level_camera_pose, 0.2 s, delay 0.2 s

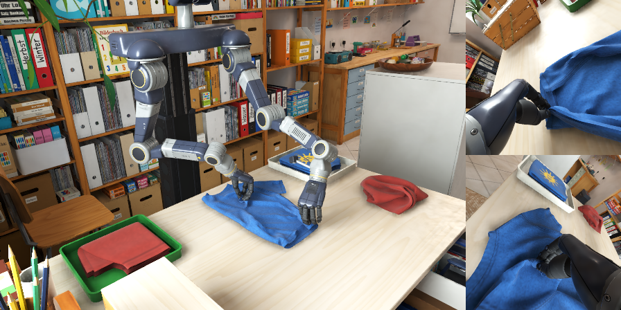R 1 695 1246, -4 100 -2, 90 4 43, 0, tips 17 42 125, 24 54 126, 4 49 125, -13 47 122, -28 49 109. L 217 673 1028, 4 100 8, 55 -9 83, 0, tips 15 -38 126, 22 -51 126, 5 -52 126, -13 -47 122, -28 -49 109. Base. Camera 717, -2 38 92, 100 5 0
R500674561496600498590504543000t500500500i500500500m500500500r500500500l500500500 L554668507504600508555491583000t500500500i500500500m500500500r500500500l500500500 B500500500

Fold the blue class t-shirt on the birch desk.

Rt503534482i496480491m501492496 L553671507504600507543492590000t505463482i497522490m500510495l500499500
